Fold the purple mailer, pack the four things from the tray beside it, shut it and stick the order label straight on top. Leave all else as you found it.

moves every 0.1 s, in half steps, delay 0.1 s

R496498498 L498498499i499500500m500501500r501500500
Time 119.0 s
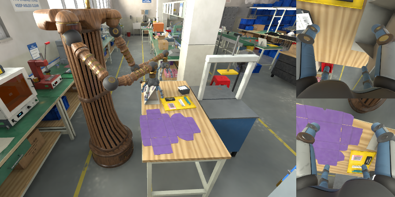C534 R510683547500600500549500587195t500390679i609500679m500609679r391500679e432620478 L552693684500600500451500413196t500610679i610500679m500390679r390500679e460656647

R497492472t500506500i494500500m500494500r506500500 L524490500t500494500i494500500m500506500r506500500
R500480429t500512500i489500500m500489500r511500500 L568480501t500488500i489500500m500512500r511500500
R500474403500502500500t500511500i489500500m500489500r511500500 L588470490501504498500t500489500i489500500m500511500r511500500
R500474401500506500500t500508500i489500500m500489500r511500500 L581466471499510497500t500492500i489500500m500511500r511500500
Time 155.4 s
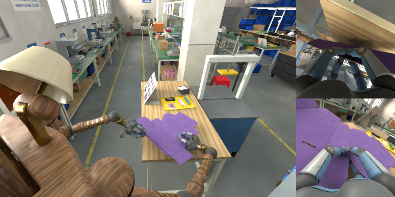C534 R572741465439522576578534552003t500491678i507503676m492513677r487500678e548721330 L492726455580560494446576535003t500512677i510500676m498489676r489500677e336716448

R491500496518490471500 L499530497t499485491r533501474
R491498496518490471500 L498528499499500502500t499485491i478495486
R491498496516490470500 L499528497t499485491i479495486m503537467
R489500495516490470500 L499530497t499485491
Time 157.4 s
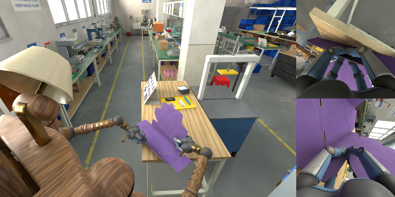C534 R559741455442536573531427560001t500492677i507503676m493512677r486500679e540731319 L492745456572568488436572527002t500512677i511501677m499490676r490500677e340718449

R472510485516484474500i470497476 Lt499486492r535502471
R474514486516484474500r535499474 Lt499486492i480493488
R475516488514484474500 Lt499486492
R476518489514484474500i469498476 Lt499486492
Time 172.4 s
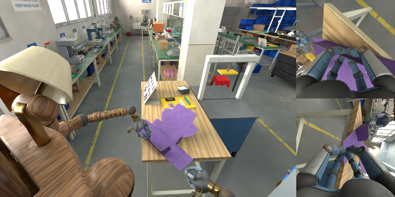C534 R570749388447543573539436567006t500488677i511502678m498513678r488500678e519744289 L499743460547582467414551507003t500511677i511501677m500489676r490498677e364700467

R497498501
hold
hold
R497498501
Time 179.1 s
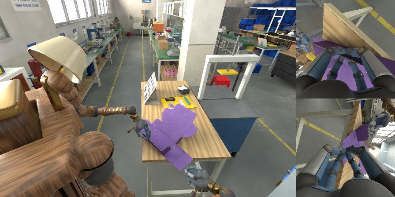C534 R570749389447544572539437567006t500488677i511502678m498513678r488500679e511732303 L499743460547582467414551507003t500511677i511501677m500489676r490498677e371714516

R498500504500496500500 L488508492 B506509490
R498500504500496500500 L489508495499496502500 B505508491
R498498504500496500500 L491508496 B505508491
L491508496501496503500 B504507492
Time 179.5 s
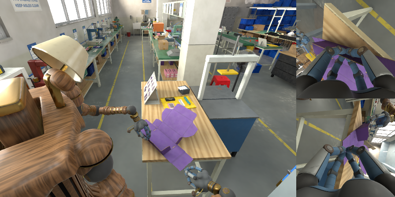C534 R570749389446543572539436567006t500488677i511502678m498513678r488500679e510731305 L499743460547582467414551507003t500511677i511501677m500489676r490498677e373715520

R498498504498498499500 L493508497 B504506493
L493508497499498502500 B503505495
R497498501501498498500 L495508497 B503505495
R497498501 L496508500499498502500 B502504496
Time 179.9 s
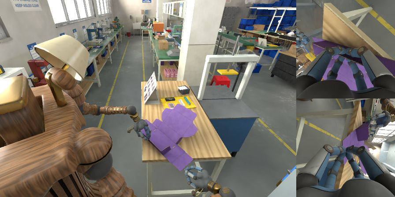C534 R570749389447544572539436567006t500488677i511502678m498513678r488500679e509731306 L499743460547582467415551507003t500511677i511501677m500489676r490498677e374716523

R497498501500498500500 L496508500 B501502497
B501501499
hold
hold
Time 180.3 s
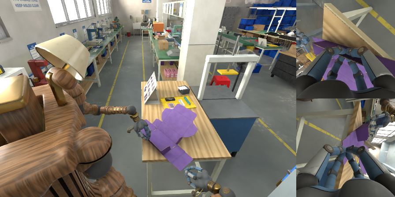C534 R570749389447544572538436567006t500488677i511502678m498513678r488500679e510731306 L499743460547582467415552507003t500511677i511501677m500489676r490498677e375716523

hold
hold
L497498501500500500500
hold
L498500499
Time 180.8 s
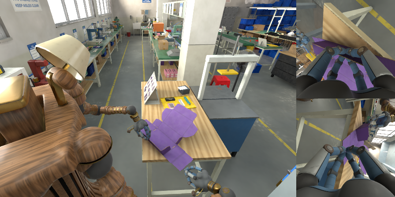C534 R570749389447544572538437567006t500488677i511502678m498513678r488500679e510731306 L499742461547582467415552507003t500511677i511501677m500489676r489498677e374716523

hold
hold
hold
hold
hold
hold
Rm501496498
hold
hold
hold
Rm500496498
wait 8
R500534500505500504500e507492494 L498502499
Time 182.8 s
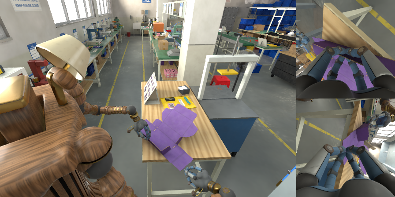C534 R570749389447544572538437567006t500488677i511502678m498513678r488500679e509731306 L499743460547582468415552507003t500511677i511501677m500489676r489498677e375716523

R501568503512498508500e512486488 L498504499
R492572512512500508500e507494494 L498506499
R479556528508500506500e496508509 L498508499
R461532546505500504500e483520518
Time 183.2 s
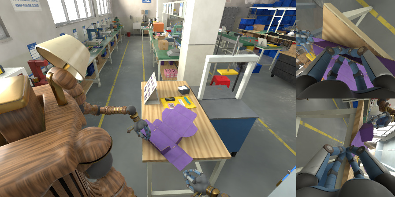C534 R569762392444535575541434562006t500488677i511502678m498513678r488500679e510730306 L498743460547582468415552507003t500511677i511501677m500489676r489498677e374716523

R454508556
R465480543495500496500
R479462528492500494500
R487454514492500494500
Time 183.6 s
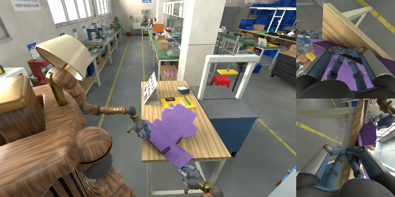C534 R562760402444537574541435564006t500487677i511502678m498513678r488500679e506734308 L498743460548582467415552507003t500511677i511501677m500489676r489497677e374716523

R487456514494500495500
R485460519497502497500
R481466527499502497500m501497498
R479468530498502499500e499502502
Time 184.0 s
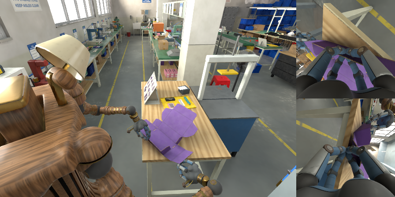C534 R559753405446541573540436565006t500487677i511502678m498513678r488500679e505734307 L498743460548582468415552507003t500511677i511501677m500489676r489497677e374716523

R478470529498502499500e499500502
R477476531502502501500e496504509
R476484537504502502500e493510515
R474488541504502502500e492512518
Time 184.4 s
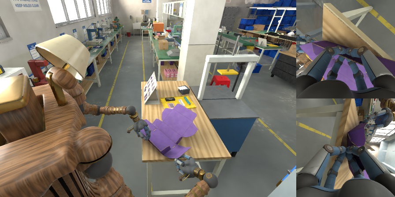C534 R554747413447541574541436565006t500487677i511502678m498513678r488500679e503736309 L498743460548582468415552507003t500511677i511501677m500489676r489497677e374716523

R474488541505502503500e490512517
R475490539505502504500
R473494538506500505500
R473492538508500506500
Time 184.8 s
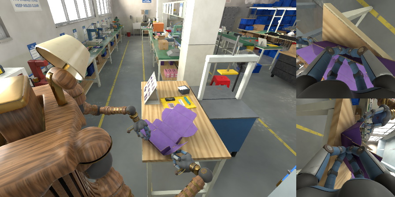C534 R549745422446537576543435562006t500487677i510502678m498513678r488500679e501738313 L498743460548582468415552507003t500511677i511501677m500489676r489497677e374716523

R474490537510502507500
R473488536510502507500
R471488535510500507500
R471490535508500506500
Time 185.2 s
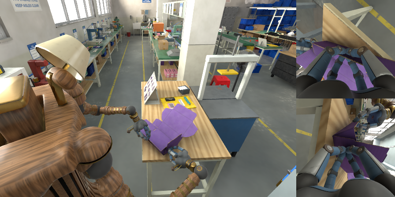C534 R544742430445529579547432557006t500487677i510502678m498513678r488500679e498741317 L498743460548582468415552507003t500511677i511501677m500489676r489497677e374716523

R472494527505500503500e489506510
R493498497501500498500t500496500i504502500m501502499r498501499e501498494
R515500463497500497500t500486501i515502502m501513501r487501500
R524502443493506497500t500480501i522501502m501519501r480501501
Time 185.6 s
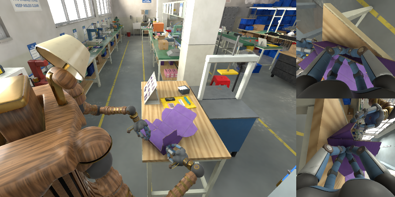C534 R543742430445528579547432556015t500482677i513503677m498517678r485500678e496742317 L498743460548582467415552507003t500511677i511501677m500489676r489497677e374716523

R520504439491510496500t500485501i520499502
R509506438490516493500i515498501r490500501
R502508439490522493500t500499500i509497500m501503500r497500500
R499508440489526495500t500501500i505497500m501500500
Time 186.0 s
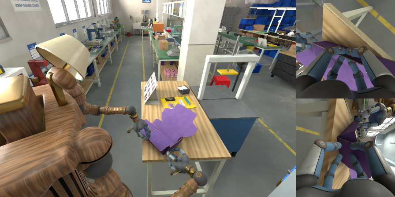C534 R546744416457535583551434555045t500467678i533501679m499532679r469501679e486746314 L498743460548582467415552507003t500511677i511501677m500489676r489497677e374716523

R497506444489524495500i501498500e433524507
R498504466493514497500t500501500i496500500m500499500r501500500
R499502488t500501500m500499500
Ri496501500
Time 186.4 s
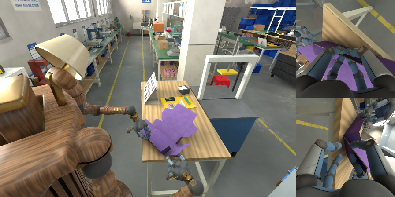C534 R546745409468540586556435552043t500469678i532500679m500531679r469501679e475749316 L498743460548582468415552507003t500511677i511501677m500489676r489497677e374716523

Rm500499500
R495496496496500498500t500501501i498500500r501499500
R477482474487504494500
R459466455477508492500t500501500
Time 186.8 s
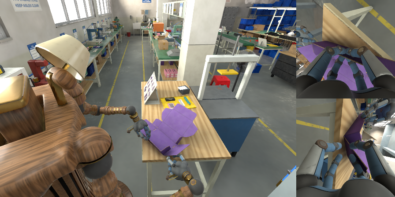C534 R545744408468543585556436553041t500470679i530500679m500530679r470500679e476749316 L498743460548582467415552507003t500511677i511501677m500489676r489497677e374716523

R453456459474508486500
R453456478475502482500
R458458500479494479500
R462462516483488475500e538484465
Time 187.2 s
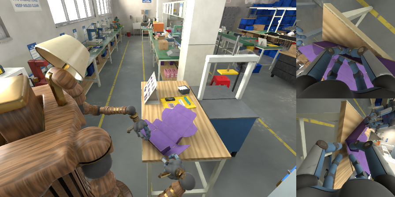C534 R536736401478560577551440562040t500470679i530500679m500530679r470500679e470751318 L498743460548582467415552507003t500511677i511501677m500489676r489497677e374716523

R464462525484484473500e555474453
R464460530486484474500e572462439
R464460534488484474500e585452436
R464466534488486474500e591446445
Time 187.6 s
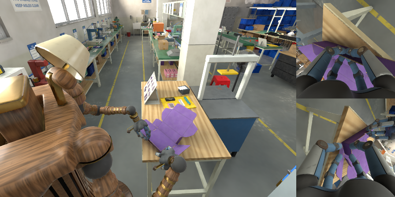C534 R528727408485575564529441576040t500470679i530500679m500530679r470500679e486743304 L498743460548582467415552507003t500511677i511501677m500489676r489497677e374716523

R465474537486486474500e595440460
R465482543488486474500e597440481
R464498558487492476500e586454518
R462512573486496478500
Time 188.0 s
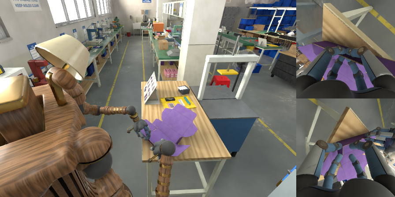C534 R521724418495584554511447584040t500470679i530500679m500530679r470500679e507730301 L498743460548582468415552507003t500511677i511501677m500489676r489497677e374717523

R462526582485498480500
R465534581484500482500
R478524554491500487500
R491508520
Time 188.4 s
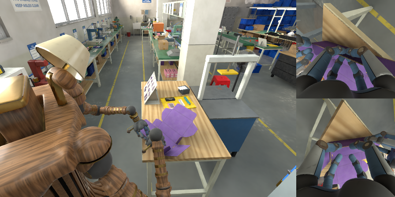C534 R515730433505590544504456590040t500470679i530500679m500530679r470500679e520726317 L498743461548582467415552507003t500511677i512501677m500489676r489497677e374716523

hold
hold
hold
hold
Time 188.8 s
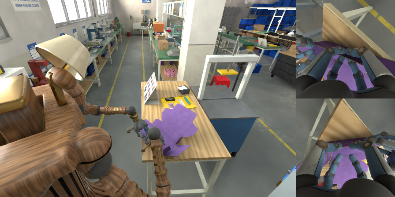C534 R515730433506589544504455589040t500470679i530500679m500530679r470500679e519726317 L498743460548582467415552507003t500511677i511501677m500489676r489497677e374716523

R491506509501500498500e516486494
R486514516504500495500e525474489
R495528515e509488486 Lt501489493i469489476
R503538512t500502500i498500500m500498500r503500500
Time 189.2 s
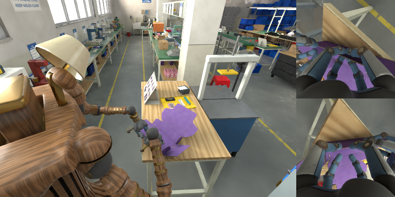C534 R513734436508589546503454589040t500470679i530500679m500530679r470500679e522724315 L498743460548582467415552507003t500511677i511501677m500489676r489497677e374717523

R509542513t500505500i495500500m500496500r505500500
R510540511m500495500r506500500
R506524507500500500500t500505500i495500500m500495500r506500500
R499508502t500505500i495500500m500495500r506500500
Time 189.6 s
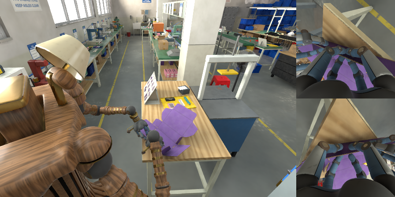C534 R515742439507589546503454589030t500476679i525500679m500526679r476500679e519726314 L498743460548582467415552507003t500511677i511501677m500489676r489497677e374716523

Rt500505500i495500500m500495500r506500499
Rt500505500i495500500m500495500r506500499
Rt500505500i495500500m500495500r506500500
Rt500505500i495500500m500495500
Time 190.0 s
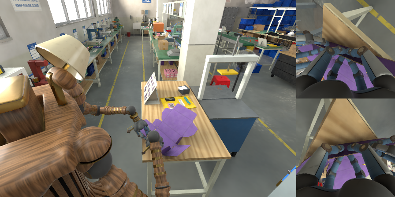C534 R515742439507589546503454589018t500482679i519500679m500520679r483500679e519726314 L498743460548582467415552507003t500511677i511501677m500489676r489497677e374716523

Rt500505500i494500500m500495500r505500500
Rt500505500i494500500m500494500r506500500
Rt500500499i494500500m500494500r501500500
Ri499500499m500494500r501500499
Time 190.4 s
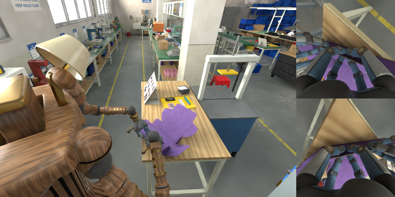C534 R515742439507589546503454589009t500486680i515500680m500515679r486500680e519726314 L498743460548582467415552507003t500511677i511501677m500489676r489497677e374716523

Rt500503499i496500498m500498499r505500498
Rt500512495i484500490m501486491r518500490
Rt500521489i471501481m501474481r530500481
Rt500525483i464501473m500466473r537499472
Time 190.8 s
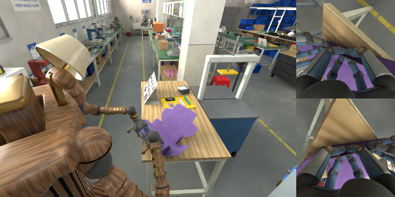C534 R515742439507589546503454589004t500488678i512499679m500512679r488501679e519726314 L498743461548582467415552507003t500511677i511501677m500489676r489497677e374716523

hold
Rt500523484i466501475
Ri467501475m501467475
Rr535498473
R499496497
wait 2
Lt500494496i483496489m500516490r517501489
L501504498t500501500i499500500m500501500r501500500
L501502498i501500500m500499500r499500500
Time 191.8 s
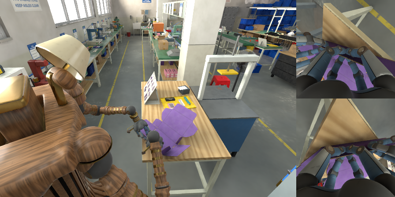C534 R515742439507589546503454589003t500489678i511499678m499511678r489501679e519726314 L498743460548582467415552507004t500512677i512501677m500489677r489497677e374716523

L500500500t500501500i501499500m500499500r498500500
Lt500501499i501499499m499499499r498500499
R498502499 L500500500t500502499i502499499m499498499r498501499
R500504500 Lt500508500i509498500m499493500r490502500
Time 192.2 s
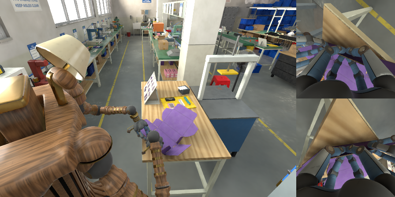C534 R515742439508589546503454589003t500489678i511499678m500511678r489501679e519726314 L498743461547582467415552507010t500515677i515502677m500485677r486497677e374716523

R502506501499500502500i467503475r535496473 L497492503t500508501i511497501m500492501r488503501
R504504502495500506500 L479462517t500506502i510498502m500493502r491503502
R506498505490500513500 L463434538i504499502r497501502
R507496508486500516500 L464430563494500504500t500502501m500498501
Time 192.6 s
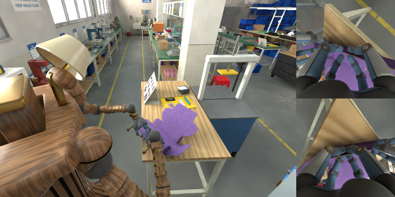C534 R516742440504590543505457590003t500489678i511499678m500511678r489501679e520725317 L494736465547582467415552507026t500523679i526500679m500478678r475500679e371713526

R507498508487500514500 L474444585486500507500i498500500
L484454596483502508500
R500500500498500504500 L489460601483502508500t500497500i497500500m500502501r503500500e479458526
L493466602483502508500t500495500i495500500m500504501r505500500
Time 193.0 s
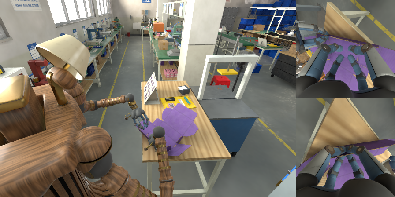C534 R517742441498593538507462592003t500489678i511499678m500511678r489501679e524723321 L491725485542580458412547502027t500523679i524500679m500477679r477500679e365704531

Ri467504475m499467474r535494473 L501478604483500508500t500495500i495500500m500505500r505500500
L514498603483502499500t500495500i494500500m500506500r506500500
L526518600484506491500t500495500i494500500m500506500r506500500
L535534596484506488500t500494500i494500500m500506500r506500500
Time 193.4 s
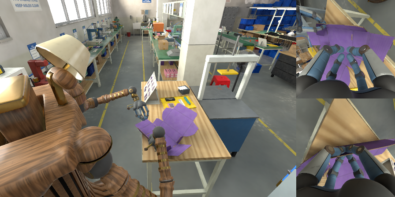C534 R517742441498592538507462592003t500489678i511499678m500511678r489501679e524723321 L493724507541574446412547498014t500516679i517500679m500483680r483500679e366702533

L540542589485506489500t500494499i494500499m500507499r506500499e542510500
L541546587486506487500t500494499i494500499m500507499r506500499e551504504
L544546586486506487500t500495500i494500500m500506500r506500500e562500504
L544546582486504487500t500495500i494500499m500506499r506500499e573498503
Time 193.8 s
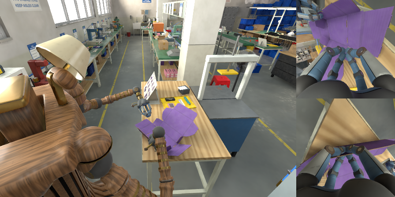C534 R517742441498592538507462592003t500489678i511499678m500511678r489501679e524723321 L502732525543564436416554497004t500511679i513500680m500488680r487500680e373703533

L545544574488504488500t500497499i496500498m500505498r504500498e582492505
Ri467505475r535493473 L548548558489504491500t500494497i491500496m500510495r510500495e587488503
L554550540490502493500t500493496i491500495m500510495
L550546525494502495500m500510495
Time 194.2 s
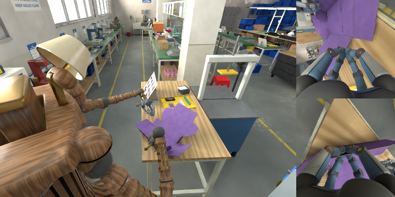C534 R517742441498593538507462592002t500489678i511499678m500511678r489501679e524723321 L514743540545551427421560493002t500510680i512500681m500489681r488500681e395701533

L530526512499500497500t500494497
hold
Li492501496r509500495
Ri467506475r535492473 Lm501509495
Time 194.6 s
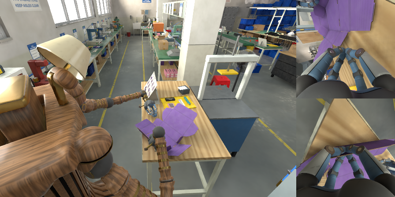C534 R517742441498592538507462592002t500489678i511499678m500511678r489501679e524723321 L517746542546549426421561492001t500510680i512500680m500489681r489500681e401700532

Lr508501495
Lt500495497
L503498495r508500496
L503498495
Ri467507475r535491473 Li492500496m500508496r508500496
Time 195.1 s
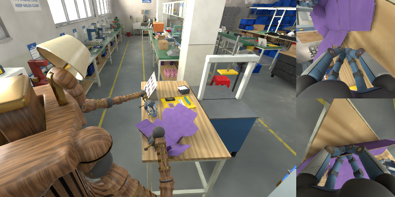C534 R517742441498592538507462592002t500489678i511499678m500511678r489501679e524723321 L518746542546550426421561492001t500511680i512500680m500490681r488500680e401701532

hold
Li493501496
Lt500495497r507499496
Le506488505
Rr535490473 L500498496m501508495e501476512
Lm501507495e499470517
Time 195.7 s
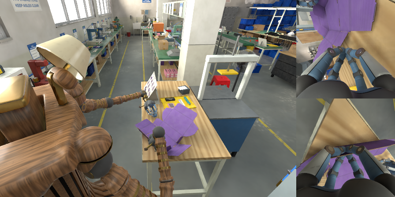C534 R517742441498592538507462592002t500489678i511499678m500511678r489501679e523723321 L518746542546550426421561492002t500511680i512500680m500490681r488500680e401698533

Li493500496e501468518
Lr507500496e503468517
Lt500496497e503466517
Li494500496r506500496e505470513
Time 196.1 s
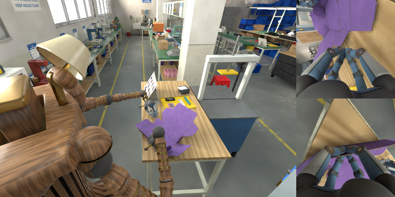C534 R517742441498592538507462592002t500489678i511499678m500511678r489501679e523723321 L518747542546550426421561492002t500510680i512500680m500489680r489500680e399692537

Ri467508475m498467474r535489473
hold
Li494501497r506499497
L499498497
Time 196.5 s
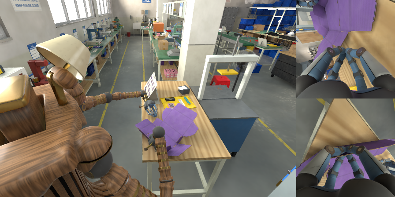C534 R517742441498592538507462592002t500489678i511499678m500511678r489501679e523723321 L518746542546550426421561492002t500511679i512500680m500489680r488500680e399690538

hold
L503500497
R499502497t499523484r535488473 L532516493
R499504497 L562532485m500506497
R501506498 L566528471
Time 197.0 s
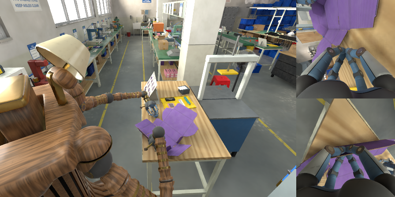C534 R517742441498592538507462592002t500489678i511499678m500511678r489501679e523723320 L525750541546550426421561492002t500511679i512500680m500489680r488500680e408690536

L546510462t500496498e538502489
L505494465504496502500r506500497e477502507
R501508498t499523484i467509475r535487473 L469484472505494503500e431502517
L454474476507494503500
